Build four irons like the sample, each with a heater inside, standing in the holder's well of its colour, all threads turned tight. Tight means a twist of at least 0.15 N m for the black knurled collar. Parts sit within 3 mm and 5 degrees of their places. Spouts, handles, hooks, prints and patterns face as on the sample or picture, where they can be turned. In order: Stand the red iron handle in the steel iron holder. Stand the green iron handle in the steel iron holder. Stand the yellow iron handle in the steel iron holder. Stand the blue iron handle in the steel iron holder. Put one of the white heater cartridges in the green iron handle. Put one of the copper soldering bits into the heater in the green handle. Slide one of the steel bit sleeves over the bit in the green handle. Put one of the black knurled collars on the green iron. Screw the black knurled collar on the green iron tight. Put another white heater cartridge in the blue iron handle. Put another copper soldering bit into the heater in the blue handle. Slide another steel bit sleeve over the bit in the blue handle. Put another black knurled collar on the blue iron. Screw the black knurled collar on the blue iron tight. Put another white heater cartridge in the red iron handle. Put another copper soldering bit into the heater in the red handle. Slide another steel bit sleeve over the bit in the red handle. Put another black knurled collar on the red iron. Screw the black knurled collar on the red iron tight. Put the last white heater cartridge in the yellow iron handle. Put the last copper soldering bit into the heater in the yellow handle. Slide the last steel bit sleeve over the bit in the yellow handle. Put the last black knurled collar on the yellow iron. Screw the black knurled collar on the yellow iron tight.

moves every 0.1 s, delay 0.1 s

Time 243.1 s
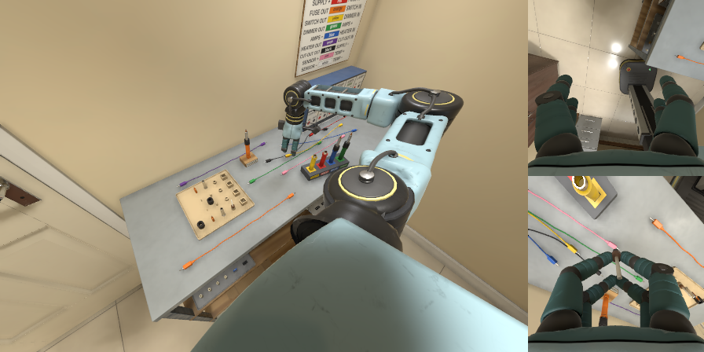C549 R533616380500600499469500405006t519490629i519512631m481504628r481495628e584549325 L393573227501600500562500579112t519566631i519434631m481434631r481566631e404531152 E448550

R558495515500505500500
R554496513500504500500
R547498511500504499500
R540500510
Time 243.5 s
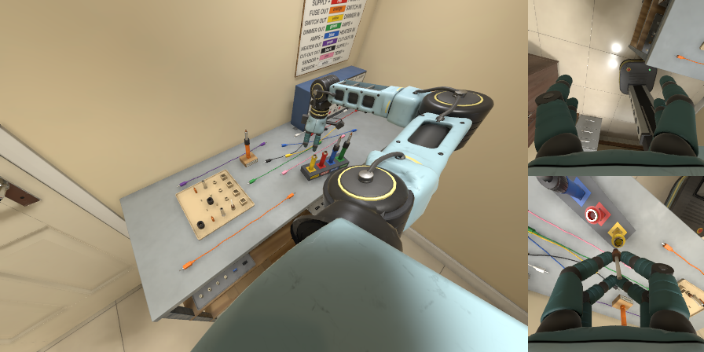C549 R553615386500600499464499407006t519490629i519512631m481504628r481495628e588546320 L393573227500600500562500579112t519566631i519434631m481434631r481566631e404531152 E448550

R532502508501502499500
R524505506
R515506503
R507506500500501500500t500523487i500461471
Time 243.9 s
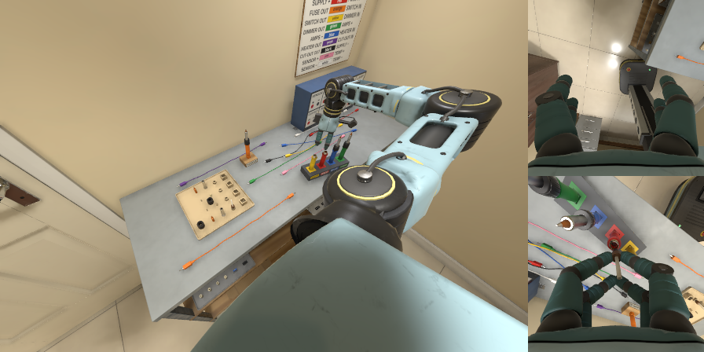C549 R562616389501600499462500408006t519490629i519512631m481504628r481495628e588546319 L393573227500600500562500579112t519566631i519434631m481434631r481566631e404531152 E448550

hold
hold
hold
hold
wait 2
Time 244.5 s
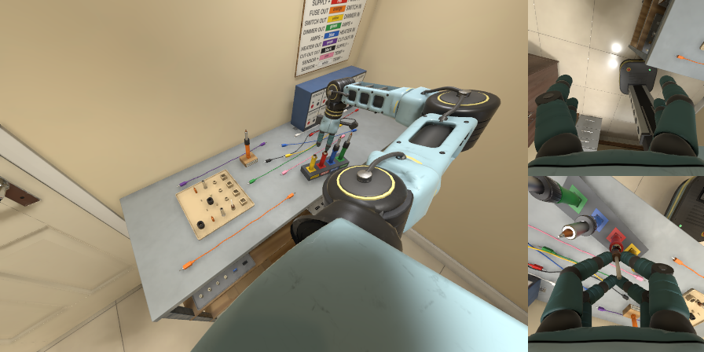C549 R563618389501600499461499408006t519489629i519512631m481504628r481495628e588546319 L393573227500600500562500579112t519566631i519434631m481434631r481566631e404531152 E448550

R500499498
hold
hold
R500499499
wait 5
R501500499498500503500
R501501499497500505500
R501502499497500505500
R500502499
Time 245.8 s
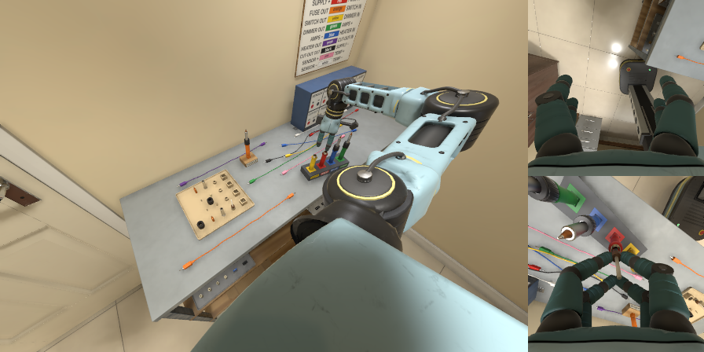C549 R563618389497600497461496408006t519489629i519512631m481504628r481495628e588547319 L393573227500600500562500579112t519566631i519434631m481434631r481566631e404531152 E448550

R500502499
R500503499
R500503499t500523488i500461470e500503500
R500503499e500503500
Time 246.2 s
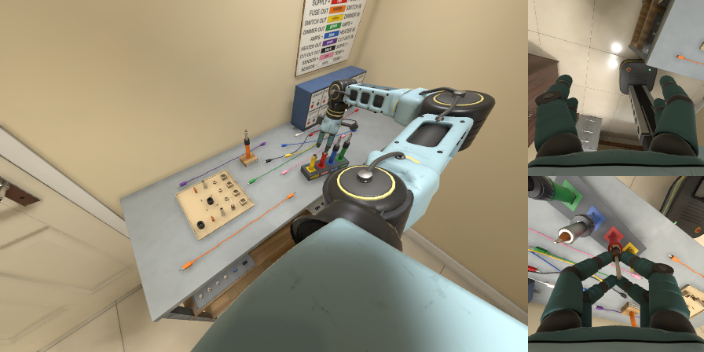C549 R563619389495600496461494408006t519489629i519512631m481504628r481495628e588547320 L393573227500600500562500579112t519566631i519434631m481434631r481566631e404531152 E448550

R500504499e500503500
R501506499
R501507499
R500508499
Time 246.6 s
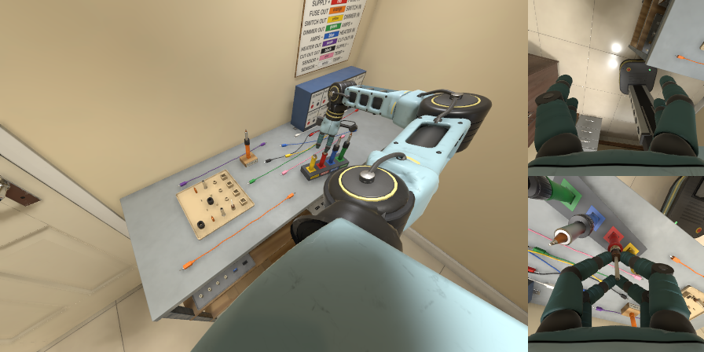C549 R563621389496600496461494408006t519489630i519512630m481504628r481495628e588548320 L393573227500600500562500579112t519566631i519434631m481434631r481566631e404531153 E448550

R500508499
R501508499
R501508499
R501507499
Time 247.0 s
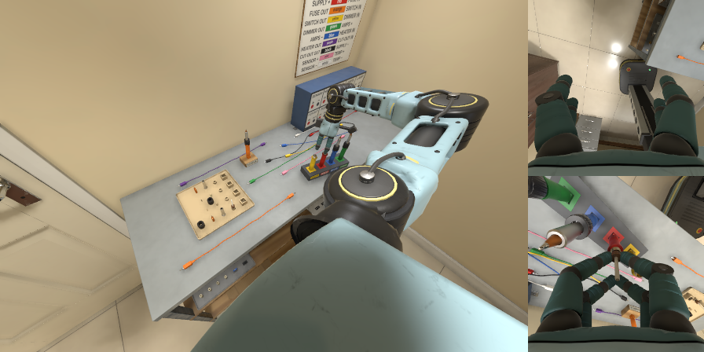C549 R563622389496600496461494408006t519489630i519512630m481504628r481495628e587548321 L393573227501600500562500579112t519566631i519434631m481434631r481566631e404531153 E448550

hold
hold
hold
hold
hold
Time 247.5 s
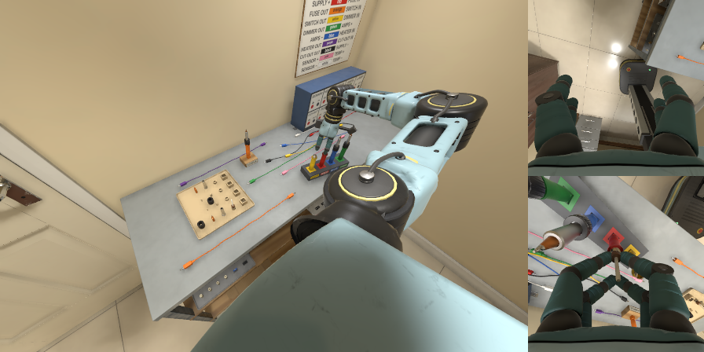C549 R563623389496600496461495408006t519489630i519511630m481504628r481495628e587548321 L393573227501600500562500579112t519566631i519434631m481434631r481566631e404531153 E448550

hold
R501502499t500512494i500478488m500483490r500517490
R501499499t500501500i500501500m500499500r500499500
Rt500498500i500502500m500502500r500498500
R501499499t500496500i500504500m500504500r500496500
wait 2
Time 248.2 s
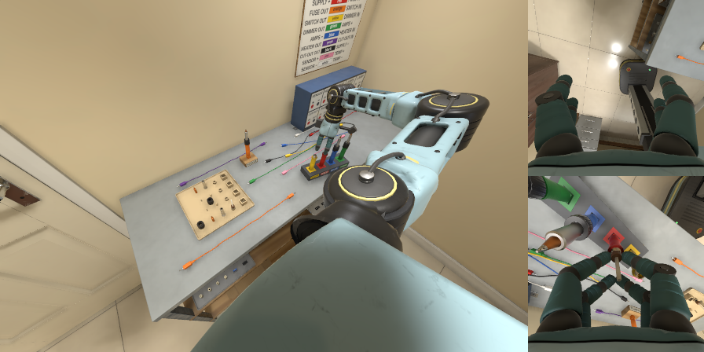C549 R563623388496600496461494408014t519485630i519515630m481507628r481491628e587548320 L393573227500600500562500579112t519566631i519434631m481434631r481566631e404531152 E448550

Rm500506501r500495501
Rt500498501i500502501m500508502r500494502
R500495499m500508502r500494502
R500490499t500498501i500501501m500504502
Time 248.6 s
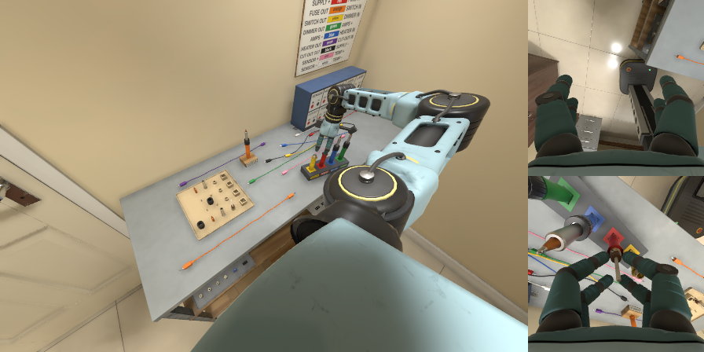C549 R563622388495600496461494408017t519483630i519517631m481514630r481486629e588548320 L393573227500600500562500579112t519566631i519434631m481434631r481566631e404531152 E448550

R500480499t500502499i500495498m500496499r500503499
R499472499t500499500i500499500m500501501r500498501
R494467497t500504499i500494498m500495498r500505499
R486468495t500507498i500489496m500491496r500510497
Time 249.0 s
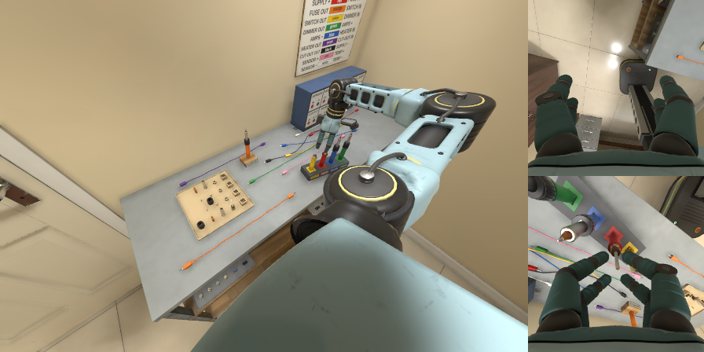C549 R562615389495600496461495408016t519483630i519515630m481514630r481485630e588547319 L393573227500600500562500579112t519566631i519434631m481434631r481566631e404531152 E448550

R471473492t500510497i500486495m500487495r500513495
R457480489501499500500t500497501i500505502m500505502r500495502e497503504
R446488486501498501500
R440495484
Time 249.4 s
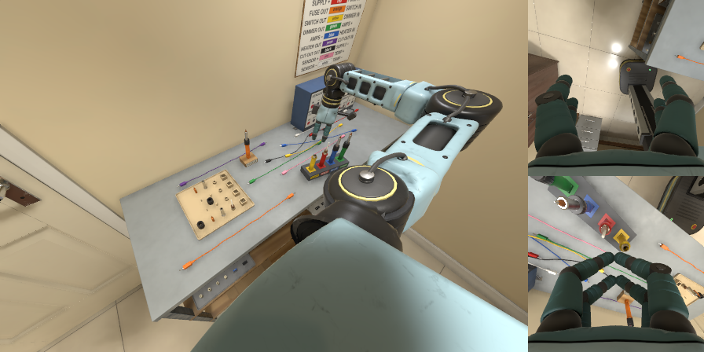C549 R551606386496600497462495408005t519488629i519509629m481510629r481490629e588547320 L393573227500600500562500579112t519566631i519434631m481434631r481566631e404531152 E448550

R438500484501499501500
R437504484501499501500
R437506484
R437508483501498502500m500501500
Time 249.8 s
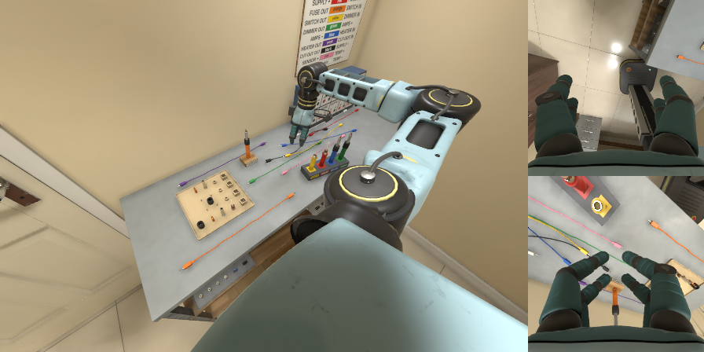C549 R528606381495600498463496407016t519483631i519516631m481516631r481484631e582549326 L393573227500600500562500579112t519566631i519434631m481434631r481566631e404531152 E448550

R437509483
R438510483
R439512484501499501500
R439513484501498501500
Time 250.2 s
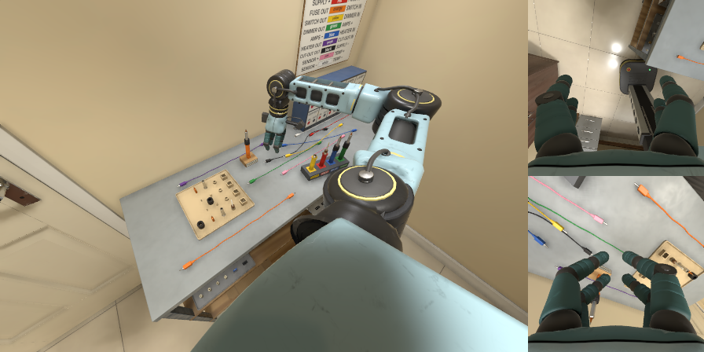C549 R506610375494600499465497406017t519483631i519516631m481517631r481484631e571553335 L394573227500600500562500579112t519566631i519434631m481434631r481566631e404531152 E448550

R439514484
R439515484501498502500e456511519
R439516484e453512516
R439516484502499502500e451512513
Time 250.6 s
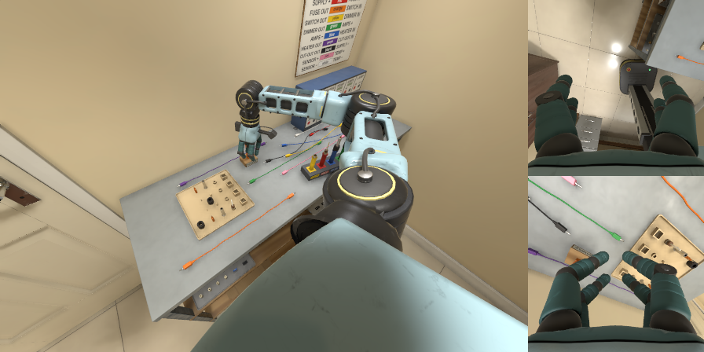C549 R483616369493600499467497406017t519483631i519516631m481517631r481484631e556558342 L394573227500600500562500579112t519566631i519434631m481434631r481566631e405531152 E448550

R440517484e448513510
R441519485502499501500
R441520485502498501500
R441521485
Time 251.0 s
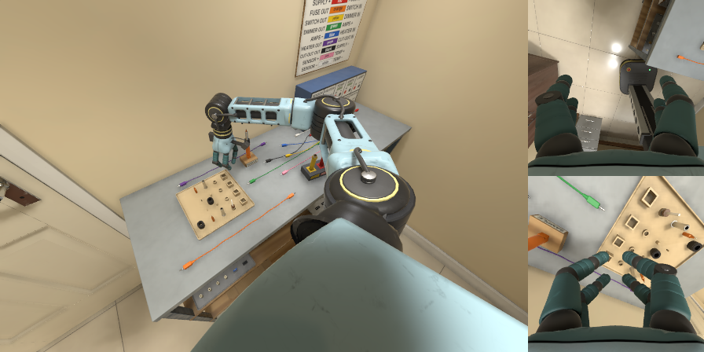C549 R461622364493600501468498405017t519483631i519516631m481517631r481484631e536562344 L394573227500600500562500579112t519566631i519434631m481434631r481566631e405531152 E448550

R442522485501498502500
R444524485501499502500
R449525487502499502500
R456525489
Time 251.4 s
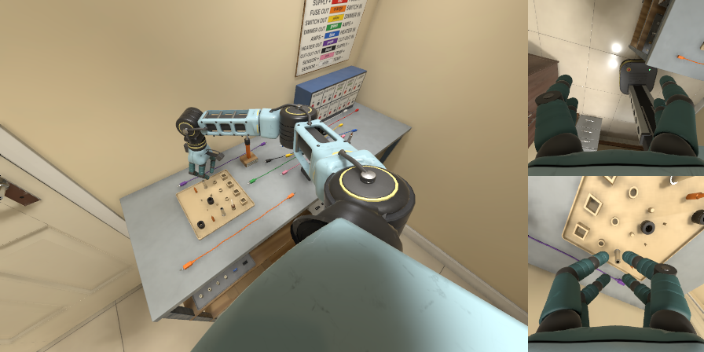C549 R440630359492600501470499405017t519483631i519516631m481517631r481484631e516567341 L394573227500600500562500579112t519566631i519434631m481434631r481566631e405531152 E448550

R465526491
R475526494501499501500
R486525497
R495523499
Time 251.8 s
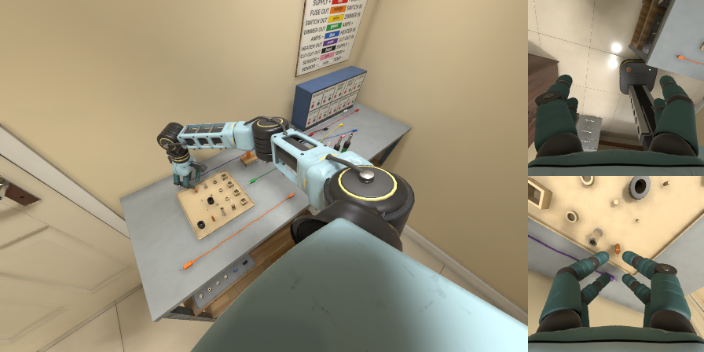C549 R427640356491600502471499404017t519483631i519516631m481517631r481484631e504571335 L394573227500600500562500579112t519566631i519434631m481434631r481566631e405531152 E448550

R501518500
R502512501
hold
hold
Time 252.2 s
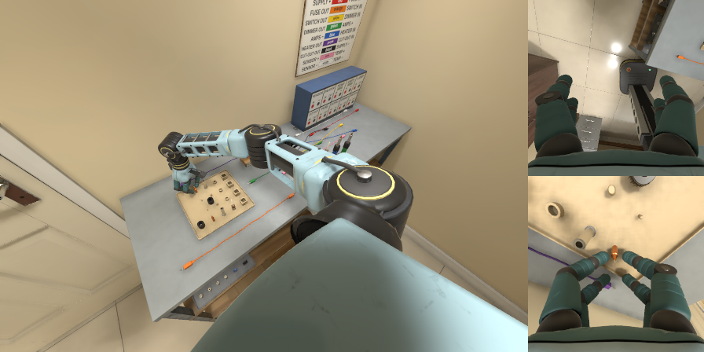C549 R426646356491600502471500404017t519483631i519516631m481517631r481484631e503573333 L394573227500600500562500579112t519566631i519434631m481434631r481566631e405531152 E448550

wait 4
R502500500
hold
hold
R502499500
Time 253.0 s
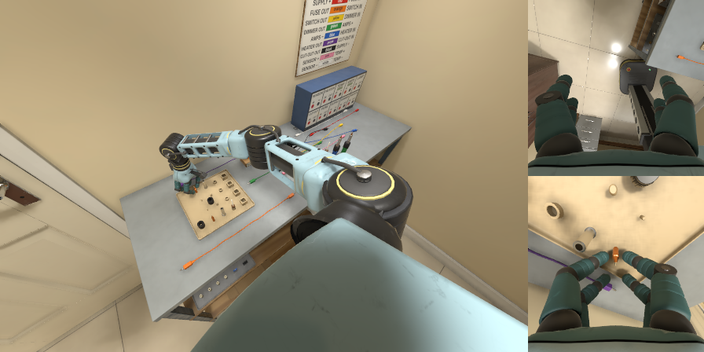C549 R427647356491600503471500404017t519483631i519516631m481517631r481484631e503573333 L394573227501600500562500579112t519566631i519434631m481434631r481566631e405531152 E448550

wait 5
R501500499t500504500i500495500m500496500r500505500
R501501499
R501502499t500504500i500495500m500496500r500505500
Rt500504500i500496500m500495500r500504500
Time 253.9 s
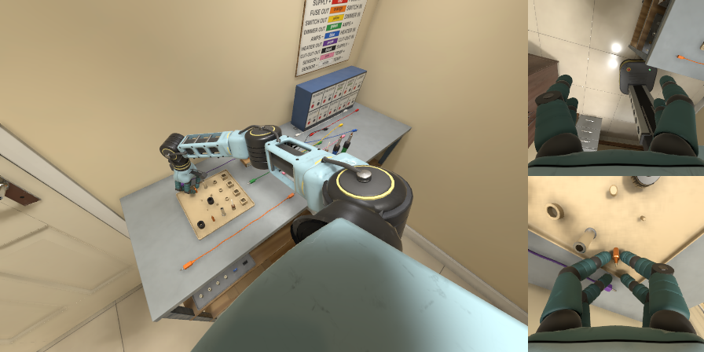C549 R427647356491600503471500404009t519487631i519512631m481513631r481488631e503574333 L394573227501600500562500579112t519566631i519434631m481434631r481566631e405531152 E448550

Rt500500501i500498499m500499499r500502499
R501498499t500503499i500493498m500494498r500507498
R501495499t500506497i500489495m500491496r500511495
R501491500t500508496i500488494m500489495r500512494
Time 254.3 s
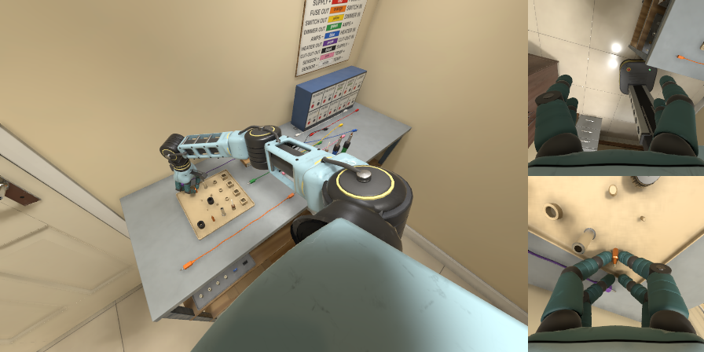C549 R427647356491600503471500404004t519489631i519509631m481508629r481494630e503574333 L394573227501600500562500579112t519566631i519434631m481434631r481566631e405531152 E448550

R502483500i500489495r500508496
R504475500t500508497i500489495r500508496
R512471502m500492497
R522469505
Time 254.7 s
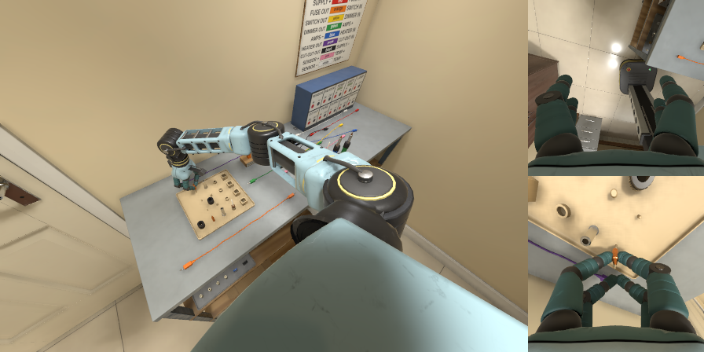C549 R428639356491600503471500404003t519489630i519509630m481507629r481495629e507570336 L394573227501600500562500579112t519566631i519434631m481434631r481566631e405531152 E448550

R536470508
R547471511
R556473513
R560475513
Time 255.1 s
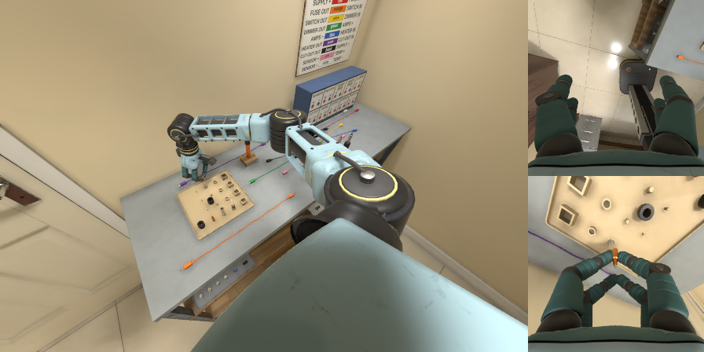C549 R443629360490599503471500404003t519489630i519509630m481507629r481495629e523566343 L394573227501600500562500579112t519566631i519434631m481434631r481566631e405531152 E448550

R561477513
R561479514
R562481514
R563482514
